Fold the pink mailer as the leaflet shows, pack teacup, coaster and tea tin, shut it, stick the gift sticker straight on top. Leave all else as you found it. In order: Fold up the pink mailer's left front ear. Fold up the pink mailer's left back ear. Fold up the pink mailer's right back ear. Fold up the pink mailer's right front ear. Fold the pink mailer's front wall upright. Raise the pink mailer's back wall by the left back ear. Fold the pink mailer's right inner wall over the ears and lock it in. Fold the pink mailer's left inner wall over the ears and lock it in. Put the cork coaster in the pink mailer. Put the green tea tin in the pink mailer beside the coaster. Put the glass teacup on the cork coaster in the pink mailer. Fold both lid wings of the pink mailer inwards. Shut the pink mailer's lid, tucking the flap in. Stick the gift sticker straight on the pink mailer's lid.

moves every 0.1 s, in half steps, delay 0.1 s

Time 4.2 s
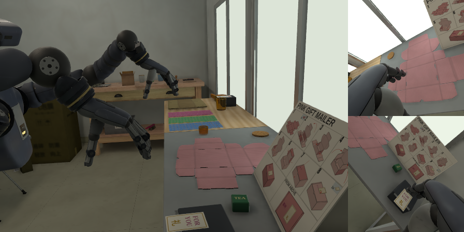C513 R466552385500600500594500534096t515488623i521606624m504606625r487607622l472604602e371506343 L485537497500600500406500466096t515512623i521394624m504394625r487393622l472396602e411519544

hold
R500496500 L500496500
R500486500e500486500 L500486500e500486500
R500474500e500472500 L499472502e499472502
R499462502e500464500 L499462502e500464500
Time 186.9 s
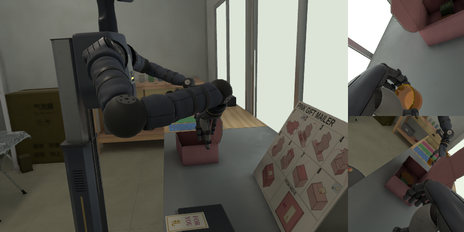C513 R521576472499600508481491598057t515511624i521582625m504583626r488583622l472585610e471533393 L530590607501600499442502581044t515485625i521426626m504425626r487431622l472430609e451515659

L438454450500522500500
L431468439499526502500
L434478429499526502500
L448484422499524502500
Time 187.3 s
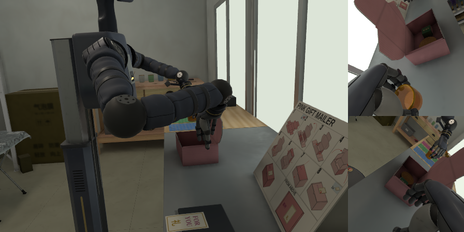C513 R521576472499600508481491598057t515511624i521582625m504583626r488583622l472585610e471533393 L517580595501600499456502590044t515485625i521426626m504425626r487431622l472430609e446508660

L466488413500518500500
L481492408500512500500
L493496403499510502500e562558482
L504498399e580562471
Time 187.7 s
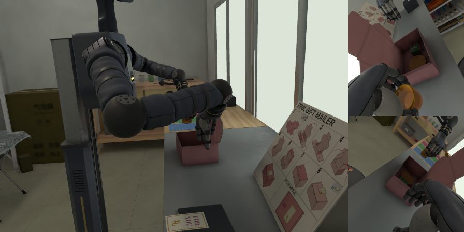C513 R521576472499600508481492598057t515511624i521582625m504583626r488583622l472585610e471533393 L510578575501600498468502595044t515485625i521426626m504425626r487431622l472430609e451514659

L511498397500504500500e586572457
L512500395e588574446
L514502397500502500500
L514504399
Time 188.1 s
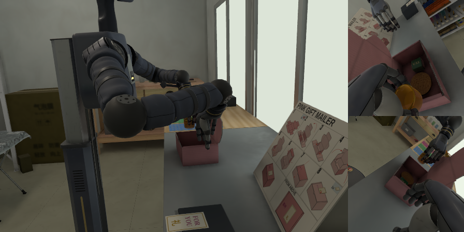C513 R521576472499600508481492598057t515511624i521582625m504583626r488583622l472585610e471533393 L512578552500600499471501596044t515485625i521426626m504425626r487431622l472430609e470530650

L512522421
L507550454498502499500
L504570483
L503580497
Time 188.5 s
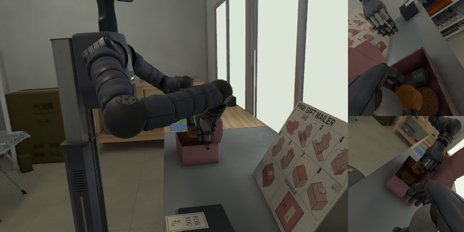C513 R521576472499600508481491598057t515511624i521582625m504583626r488583622l472585610e471533393 L515586538500600499472501596044t515485625i521426626m504425626r487431622l472430609e482541637

L502572501
L502550501
L500526500
L500508500
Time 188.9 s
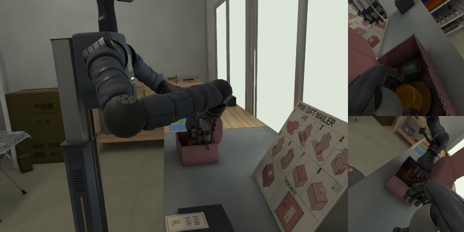C513 R521576472499600508481491598057t515511624i521582625m504583626r488583622l472585610e471533393 L516599538500600498472502596044t515485625i521426626m504425626r487431622l472430609e479547635

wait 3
Lt500489498i499506499m501504499
Lt500496500i500502500m500501500
Lt500501500i500499500m500499500r500499500l500499500
Lt500502500i500498500m500498500r500497500l500497500
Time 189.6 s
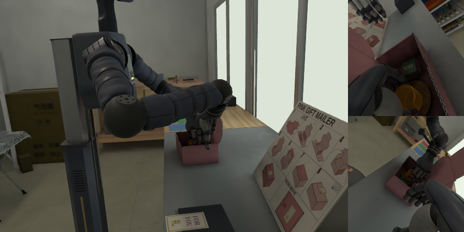C513 R521576472499600508481491598057t515511624i521582625m504583626r488583622l472585610e471533393 L516600538501600498472502596045t515486625i521426626m504424626r487431622l472430609e479547635

Lt500502500i500498500m500497500r500497500
Lm500498500
Lt500503500i500497500m500497500r500497500l500497500
Lt500501500i500496500r500491500l500491500
Lt500499500
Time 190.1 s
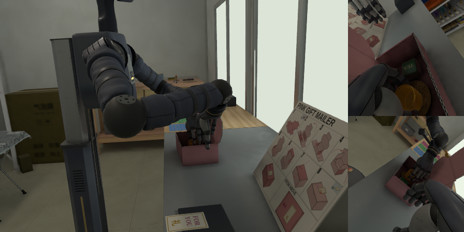C513 R521576472499600508481491598057t515511624i521582625m504583626r488583622l472585610e471533393 L516600538501600498472502596051t515488625i521423626m504421626r487427622l472426609e479547635

hold
Lt500500499i500498500m500498500r500497500l500496500
Lt500501500
hold
hold
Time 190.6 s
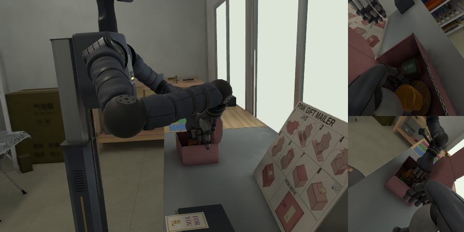C513 R521576472499600508481491598057t515511624i521582625m504583626r488583622l472585610e471533393 L516600538501600498472502596055t515489624i521419626m504418626r487418622l472415609e479547635

L500492500
L500458500
L499424504
L496424520500504500500
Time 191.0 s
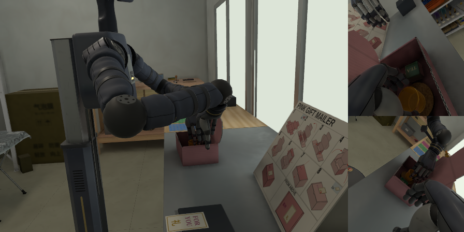C513 R521576472499600508481491598057t515511624i521582625m504583626r488583622l472585610e471533393 L516593538501600498472502596056t515489625i521419626m504418626r487418622l472415609e480546636

L493440539499508502500i500499500r500499500
L491460563497514500500
L489476585496518499500
L487484593496520499500
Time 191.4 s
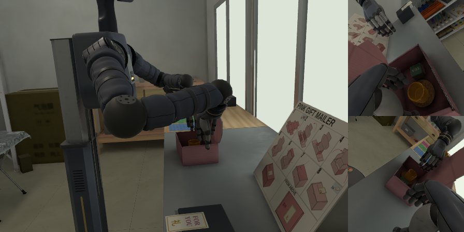C513 R521576472499600508481491598057t515511624i521582625m504583626r488583622l472585610e471533393 L514582549501600497480504598056t515489625i521418626m504418626r487417622l472415609e477537643

L487484593497520500500l500499500
L488484592496522502500
L488484592496522502500
L488486592497520500500
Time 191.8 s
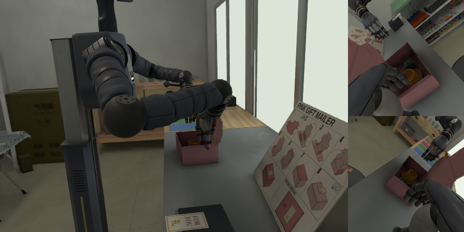C513 R521576472499600508481491598057t515511624i521582625m504583626r488583622l472585610e471533393 L511578569500600493496507600056t515489625i521418626m504418626r487417622l472414609e462523655

L487486583497520500500
L491492550497512500500
L497498516
L502500501
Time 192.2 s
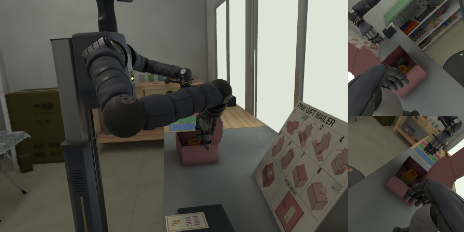C513 R521576472499600508481492598057t515511624i521582625m504583626r488583622l472585610e471533393 L508576584500600491506509599056t515489625i521418626m504418626r487417622l472414609e453515659

hold
hold
hold
B496500500
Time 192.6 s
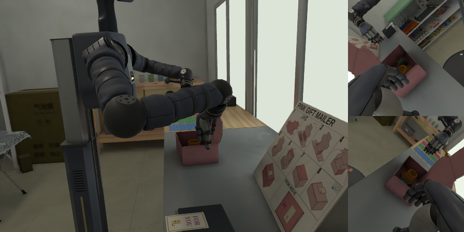C513 R521576472499600508481491598057t515511624i521582625m504583626r488583622l472585610e471533393 L509576584500600491506509599056t515489625i521418626m504418626r487417622l472414609e453515659

B486500500
B472500500
B459500500
B450500500
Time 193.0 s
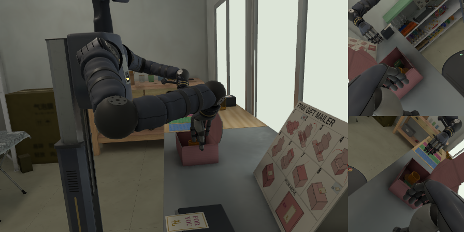C513 R514576471498600508481491598057t515511624i521582625m504583626r488583622l472585610e465533393 L501576583499600491506509599056t515489625i521418626m504418626r487417622l472414609e446515658

B444500500
B443500500
B446500500
B453500500
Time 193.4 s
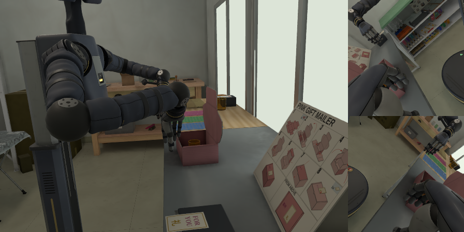C513 R485576470499600508481492598057t515511624i521582625m504583626r488583622l472585610e435533392 L472575582500600491506509599056t515489625i521418626m504418626r487417622l472414609e417515657

B463500500
B476500500
B490500500
hold
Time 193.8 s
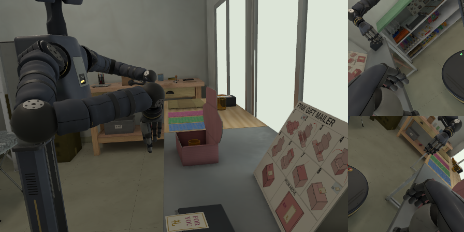C513 R473575470499600508481492598057t515511624i521582625m504583626r488583622l472585610e424533392 L460575582500600491506509599056t515489625i521418626m504418626r487417622l472414609e406515657

hold
hold
hold
hold
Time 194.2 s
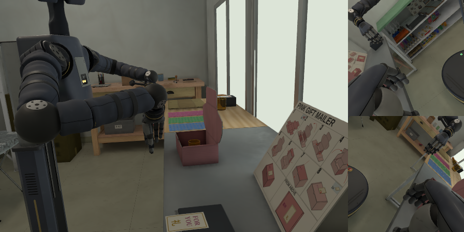C513 R474576470498600508481491598057t515511624i521582625m504583626r488583622l472585610e424533392 L462576582499600491506509599056t515489625i521418626m504418626r487417622l472414609e405515657

hold
hold
R539496509498490496500 L542496496504510495500
R577490518495478490500t500501500 L580490495505520491500l500501500
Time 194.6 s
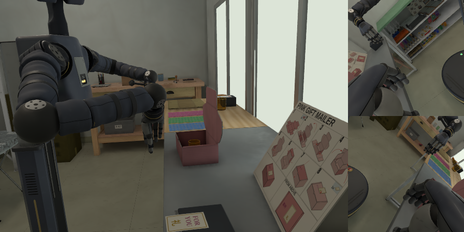C513 R475576470499600508480492598057t515511624i521582625m504583626r488583622l472585610e424533392 L462576582500600492507508599056t515489625i521418626m504418626r487417622l472414609e405515657

R596490523493474489500 L599490494506522490500
R596492523493474489500t500502500i500499500m500499500r500499500l500499500 L600492493508522491500m500501500
R588488522495474488500t500501500 L596490492509522489500t500499500
R585486520495474488500t500501500 L592488494508522488500r500501500l500501500e584514453
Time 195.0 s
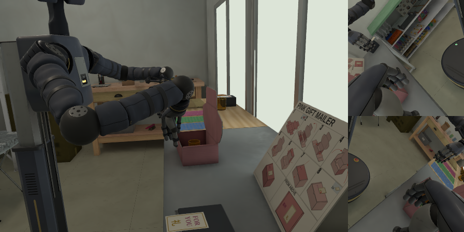C513 R496574475506600505461498592055t515512624i521582625m504582626r488583622l472584610e441539405 L484573581506600496525502597056t515489625i521418626m504418626r487417622l472415609e423525650

R587488521495476488500 L592488494508522488500t500495499i500502499m500502499
R588490522495476488500t500501500i500499500m500499500r500499500 L595488493508522488500t499500500i499500500m500501500
R590490521493474486500 L595490493508522488500t499500500i500501500
R590488521493474486500t500501500l500499500 L595490493509522489500t500501500
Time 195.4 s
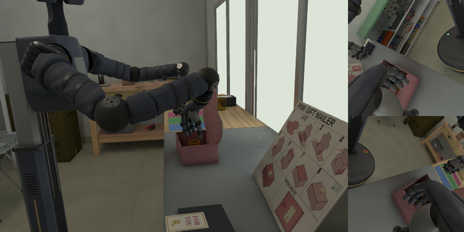C513 R516571480514599503444505582054t515512624i521581625m504581626r488582622l472584610e458537420 L506571580514599500541494591053t515487624i521418625m504420625r487418622l472416609e441527639

R587488521493476489500 L592490494509522489500i500501500
R584490524493476489500t500499500i500501500m500501500r500501500l500501500 L589490491506524490500t500501500i500499500m500499500l500499500
R564496539494472492500 L570494473506526492500
R538500548494472495500 L546500458508526496500
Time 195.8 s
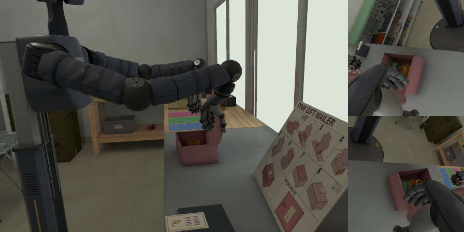C513 R535569486521598502429514569054t515513624i521581625m504581626r488582622l472584610e472528439 L526569578521598501556487582053t515487624i521419626m504419626r487418622l472416609e458524623

R517500533497484497500 L522502471506518500500
R502500510498496499500 L503498490
hold
R498500499
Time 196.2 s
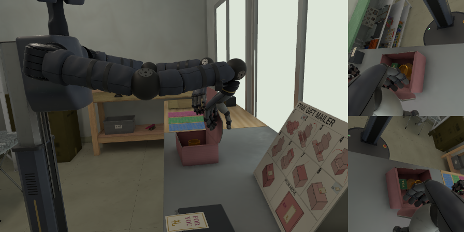C513 R538569492522597502422516561055t515512624i521582625m504582626r488583622l472585610e477522452 L530569573522598502565484574054t515488625i521418626m504419626r487418622l472415609e465522612

R501500498500500500500
hold
L502502501
hold
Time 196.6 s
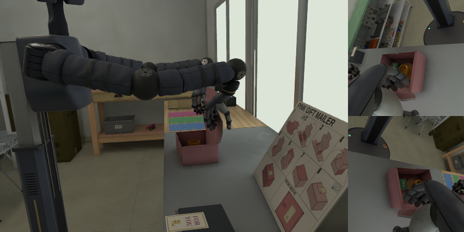C513 R538569491522597502422516561055t515512624i521582625m504582626r488583622l472585610e477522451 L530569573522598502565484575054t515488625i521418626m504419626r487418622l472415609e465522612

L500500500
hold
hold
R493500530500502500500t500503500i500499500m500499500r500498500l500498500 L496500471500494500500t500497500i500501500m500501500r500502500l500502500e501496498
R486498557502506501500t500507500i500496500m500498500r500495500l500495500 L490498444498488499500t500493499i500504499m500502499r500505500l500505500
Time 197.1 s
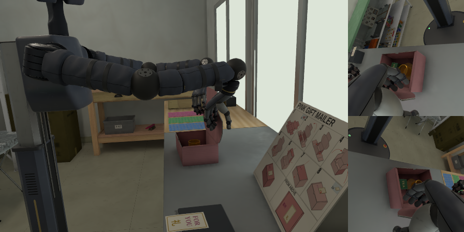C513 R538569491522597502422516561055t515512624i521582625m504582626r488583622l472585610e477522451 L530569573522598502565484575054t515488625i521418626m504419626r487418622l472415609e465522612

R482498543504514501500t500501500i500499500m500499500 L484496457496482499500t501487498i500507499m500504499
R481498513506522500500t500505500i500497500m500497500r500494500l500495500e487522460 L480498486493476499500t501488498i500507499m500505499r500505500l500506500
R479496500507526501500t501510498i500494499m500496499l500496500 L480498496493474499500t501488499i500506500m500504500
R480496499507526501500t501511499 L481496495494472500500t500493499i500502500
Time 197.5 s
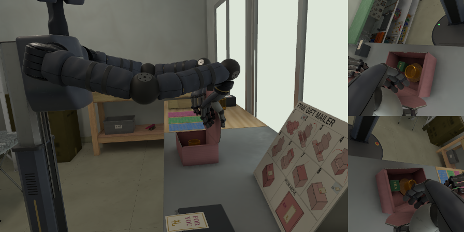C513 R535569499522597502429515569050t515515624i521579625m504580626r488577622l472579610e475526449 L528569565522597503554485583040t516479623i521425625m504422625r487423622l472421609e463524615

R482498503507528501500t501513498i500494499m500497499 L482496493493472499500t501492499i500502500m500502500l500501500
R484496507507530501500t501512498l500501500 L485498493493470499500t501492499i500502500
R482498509507532501500t501515497i500493499m500494499r500497500 L485498490492468501500t501487497i500507499m500506499r500504500l499500500
R483498511510536501500r500495500 L484496484490466499500t501487497i500507499m500506499r500507500
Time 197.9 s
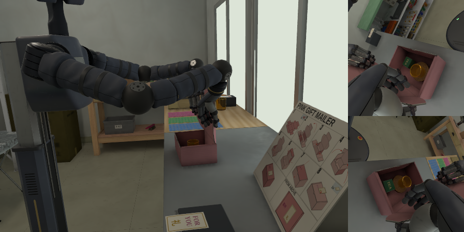C513 R531568500522597502446511583035t516524623i521572624m504576625r488575622l473578609e471531440 L524568564522597503534489593033t516475623i521428625m504425625r487425622l473422609e457527622

R480498517510536501500t500511498i500495500m500494500r500495500 L484498479491464498500t500488497i500506499m500506499r500507500
R478496523510534501500t500510498i500496500m500495500r500495500 L484498473491464498500t500490498i500504500m500504500r500505499
R480498530507534501500t499509498i500496500r500496500 L486498467491466498500i500503500m500504500r500504499l500501500
R483498533507534501500t499506499m500497500r500495500l500501500 L490498465493468499500t499496499r500504500
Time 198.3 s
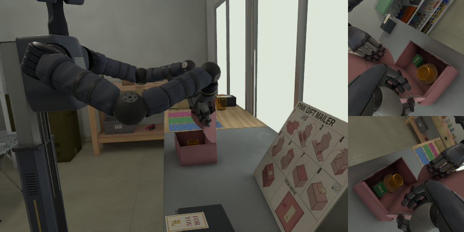C513 R526568503522597502470504595019t517533622i521565624m504569624r488569622l473579610e466537434 L520568559522597503508495600016t517466622i521436624m504433624r487433622l472422609e452530627

R488498529507530501500t500506498i500498500m500498500 L495498469493472499500t500495499i500502500
R493498523507524501500t500506498i500498500m500498500 L498498475493476499500t500495499m500501500e497500503
R498498514t500508498i500496500m500496500r500497500l500501500 L500500484496486499500t500492498i500504500m500503500r500502500
Li500504499m500503500r500503500
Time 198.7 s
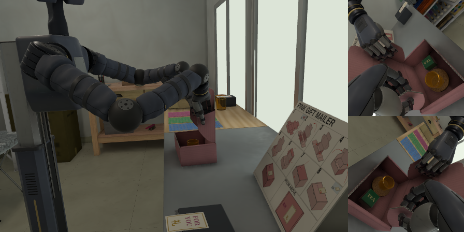C513 R524567509522598502492499600012t516537622i521562624m504565624r488564622l473579610e463541432 L519568553522597502486501599011t516463622i521438624m504435624r487436622l472423609e450531629

R499500502500500500500t500507498i500497499r500497500 L500500500t500493498m500504500r500503500
R499500502t500507498i500497499m500497499r500497500l500501500 Lt501494498i500503499m500503500r500503500
Lt500497499i500501500
Rt500501500i500500501m500499500 Lt500502501i500498501m500500501r500502500
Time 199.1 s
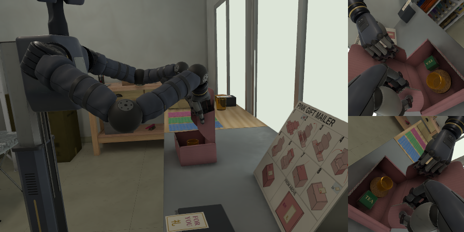C513 R524567510522598502494499600004t516541621i521558623m504562624r488560622l473580610e463541433 L519568552523597502484501599003t516459621i521442623m504440624r487440622l472423609e450531629

Rt500503499i500499500l500501500 Lt500503502
R498500499t500502500i500499500 L499500502t500502501
R500500497t500498501i500501501m500500501r500498500l500502500 L499500504t500498500i500500501r500501500
R501498496 L499500504t501494498i500502500m500501499
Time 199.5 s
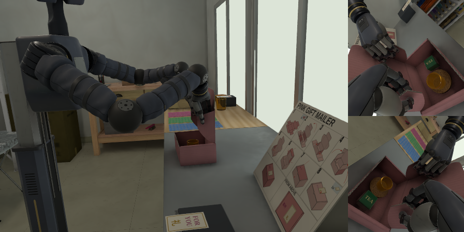C513 R524567510522598502494499600004t516540622i521558624m504561624r488559622l473581610e463541432 L519568552523597502484501599008t515463623i521441624m504440625r487442622l472423609e450531629

R500498497t500501500i499500500m500499500 Lt501492497i500503499m500502499
Rt500504499i500498499l500501500 Lt501492497i500503499
Rt500507498i500497499m500498500 Lt501492497i499503499
R500500500t500508497l500501500 Lt500496499i500501500
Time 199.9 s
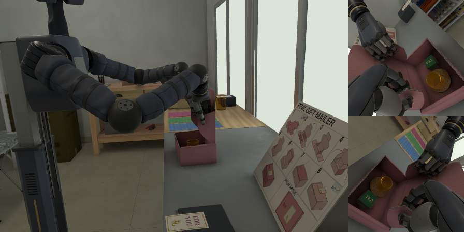C513 R524567509522598503494499600006t516538623i521558624m504560624r488557622l473583610e463541432 L519568553523597502484501599002t516459622i521443623m504441624r487442622l472423609e450531629

Rt501508497i500497499m500498499 Lt500500501i500500501r500501500
Rt500504499i500499500m500500499l500501500 Lt499502501i500499501m500500501
R498498499t500500501i500500501m500501500r500498500 L497498500t499500500r500502500
R495498496500500497500m500501501l500501500 L493498502501500498500t500497499i500501499m500501500r500502500
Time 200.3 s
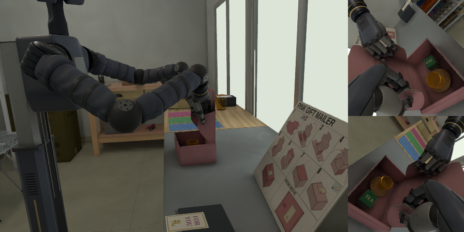C513 R524567509522598502494499600002t516541622i521557624m504558624r488557622l473585610e463541432 L519568553523597502484501599004t516461623i521443624m504441624r487443622l472423609e450531629

R483506496502500486500t500501500m500500501 L483506501502500486500t501495498i500502499
R477514496501500477500t500504498i500499499m500498500r500499500l500501500 L477512499502500479500t501493498i500503499m500502499
R484508497500500484500t501506498i500498499 L483508499502500486500t501492497
Lt500499500i500499500m500500501
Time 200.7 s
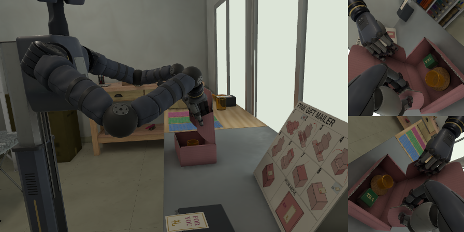C513 R521569508532595503494499600002t515540623i521556624m504558624r488555622l472586610e459544427 L516569553532595504484501599001t515459622i521444624m504443624r488445622l472423609e446532633

Rt500502500i500499500l500501500
R502502501500500500500r500499500 L502502501500500500500i500501500
R493506499501500493500 L493506499501500493500
R483512499501500483500t501503499 L484512497501500483500m500501499r500501500
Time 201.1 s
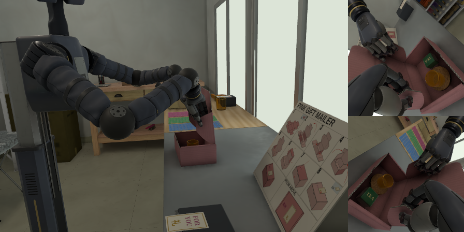C513 R521569508533594503494499600002t515540623i521556624m504557624r488555622l472587610e458544427 L516569553533594504484502599002t515460623i521443624m504442625r488445622l472423609e445532633

R480514499502500479500t501505498i500498499m500499500 L481516497501500480500
R482518500502500479500t501507498i500497499 L483518499502500479500t501496499i500501500
R482524500503500474500t501505498i500498499 L480524499503500474500t501497499
R477528499503500469500t501506498i500497499m500499500 L476530498503500469500t501496499
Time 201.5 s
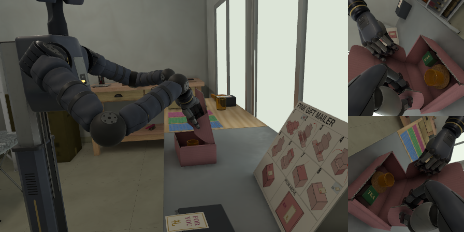C513 R518572508547588505494498600001t515540623i521556624m504557624r488554622l472587610e452548422 L513572553546588505484502599001t515460623i521444624m504443624r487446622l472423609e440534636

R474532497503500466500t501507498i500496499 L476534498501500464500t501494498i500503499m500501500
R476534498503500463500t501508497i499495498m500499499 L477536499503500463500t501493498
R480536499503500463500t501510496i499494498m500499499 L480536499504500464500t501492497i500504498m500502499
R483536499504500464500 L483538499504500464500t502491496i500505498r500502499
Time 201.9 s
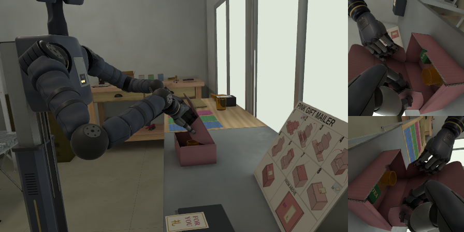C513 R513577507568573507493497600000t515541623i521556624m504556624r488554622l472587610e440555416 L508578552568573507485504599000t515459622i521444624m504444624r487446622l472423609e430542639

R484536500504500464500i500494498m500499500 L486538498503500463500
R487538500501500464500i500493498 L488538498503500463500t502491497r500503499
R490538499501500464500r500499500 L490540499504500464500i499506498
R492538501501500464500m500498499 L492540501504500464500
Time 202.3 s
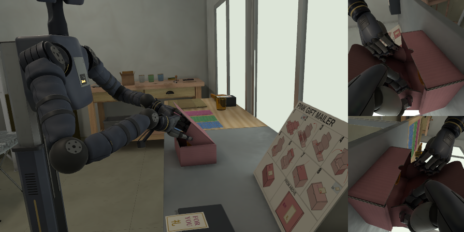C513 R510584507585552509492496600000t515542622i521556624m504555624r488554622l472587610e426562415 L506584552585552508487506599000t515458622i521444624m504444624r487446621l472423609e416554636

R494528500502500476500t502510496 L494530500502500476500
Lt501490496
L502506501t502492497i500505498
Lt502490497i500506498
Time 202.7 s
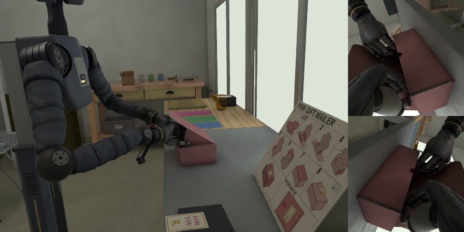C513 R509589507593536510491496600000t515541622i521556625m504555623r488553622l472587610e417568418 L504589552593536509488506599000t514458622i520444624m504444624r487446622l472423609e405563631

Rt501509497i500494498m500499500 Lt502492497i500505498
R502498501t500504499i500498499 L502500501t501497499i500502499r500501500
R503496500t500499500i500501500m500501500 L503496500t500501500i500499500m500499500r500499500l500499500
R503496497498500499500t500499500i500502500m500502500r500502500l500501500 L503496503t500502500i500498500m500498500r500498500l500498500
R502496494t500497500i500503500m500504500r500504500l500502500 L502496504t500503500i500497500m500496500r500497500l500496500
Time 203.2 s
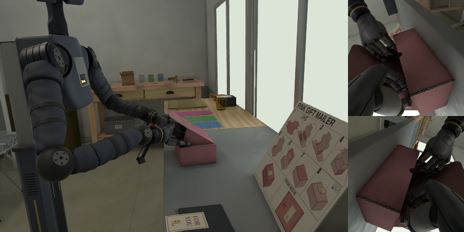C513 R509589507593536509491496600000t515540623i521556625m504555624r488553622l472587610e417568418 L504589552593536509488506599000t514459623i521444624m504444624r487446622l472423609e405563631

R502498494t500497500i500504500m500505500r500505500l500504499 L502498504t500504500i500496500m500495500r500496500l500495500
R502498494t501490501i500509501m500509501r500508500l501505498 L502498504t501510501i500493501m500492501r500490500l500494500
R502498494t501488501i500508501m500508501r500513501l500503499 L500498506t501512501i500493501m500493501r501492499l500498500
R500498494t501488500m500506501r500509500 L499498504t502511501i500494501m500495501r500491500l500502500
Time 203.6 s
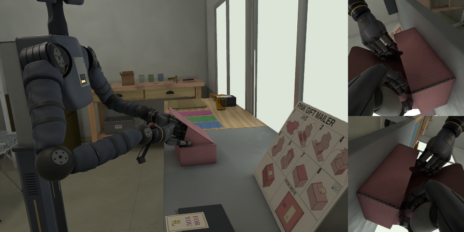C513 R509588506593536509491497600012t514534623i521561625m504561624r488559622l472591609e417567417 L505588552593536509488506599012t514466623i521439624m504438624r487440622l472417609e405562632

R487494494499500510500t500496500i500503500m500503501l500499500 L486492501501500508500t501505501m500497501r500495500l500505500
R468488494499500520500l500497501 L470484498500500518500t500501500l500506500
R459482496498500524500 L461482496501500524500t500499500l500506500
R459482496497500526500l500496500 L459484496501502527500l500506500
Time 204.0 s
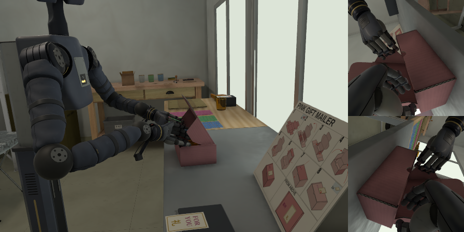C513 R506587505590543509492496600028t515525624i521568625m504567625r488568622l472591609e418564414 L501587553590542509488505599027t515475624i521433625m504433625r487432622l472421609e407558635

R460484498497500526500l500495500 L460484498501502527500l500506500
R461484496498500524500l500493500 L463484497499502526500l500505500
R474490497499500517500 L474488497499500517500
R490496499l500493500 L488494498499500507500
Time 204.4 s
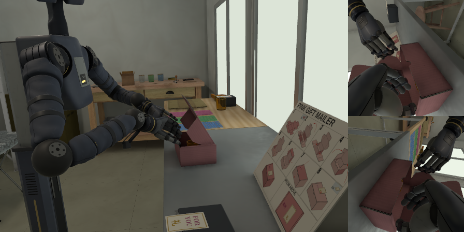C513 R497584504580559508492497600027t515526624i521568625m504567625r488568622l472584609e419560409 L492584552580559508488503599027t515475624i521433625m504432625r487432622l472429609e412550641

Rl500493500
Rl500492500
Rl500493500 Li500499500
Lt509495501i501491501m500497501
